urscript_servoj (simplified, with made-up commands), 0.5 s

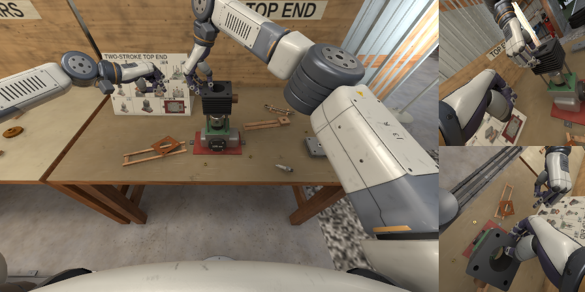R joints 99 -4 -80 40 101 -92 -46, 624 48 276, 0 -36 -93, -3 93 -36, 20, tips 15 30 125, 21 65 126, 4 65 126, -12 63 122, -28 60 109. L joints 95 61 -94 94 127 -29 -38, 642 200 267, 31 -39 -87, -55 67 -50, 0, tips 21 -44 80, 17 -48 125, 6 -43 75, -10 -40 67, -23 -39 60. Torso joints 706. Base. Head 0 50. Camera 129 0 573, 64 0 -77, 0 -100 0
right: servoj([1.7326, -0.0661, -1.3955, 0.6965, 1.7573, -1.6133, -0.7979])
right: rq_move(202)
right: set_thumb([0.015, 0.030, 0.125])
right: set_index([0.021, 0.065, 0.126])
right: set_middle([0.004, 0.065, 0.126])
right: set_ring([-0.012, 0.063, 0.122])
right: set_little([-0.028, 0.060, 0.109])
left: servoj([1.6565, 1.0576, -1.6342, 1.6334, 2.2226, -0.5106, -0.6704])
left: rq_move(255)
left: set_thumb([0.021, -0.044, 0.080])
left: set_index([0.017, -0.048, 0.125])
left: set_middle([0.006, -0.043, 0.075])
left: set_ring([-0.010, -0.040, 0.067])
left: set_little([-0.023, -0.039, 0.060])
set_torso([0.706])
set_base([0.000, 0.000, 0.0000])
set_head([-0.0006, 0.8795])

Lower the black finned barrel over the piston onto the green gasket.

right: servoj([1.6870, -0.0450, -1.4241, 0.7590, 1.7411, -1.5713, -0.7722])
right: rq_move(243)
right: set_thumb([0.015, 0.063, 0.110])
right: set_index([0.020, 0.045, 0.119])
right: set_middle([0.005, 0.054, 0.121])
right: set_ring([-0.012, 0.059, 0.120])
right: set_little([-0.027, 0.061, 0.109])
left: servoj([1.6623, 1.0615, -1.6368, 1.6401, 2.2192, -0.5101, -0.6640])
set_torso([0.705])
set_base([0.000, 0.000, -0.0001])
set_head([-0.0023, 0.8794])
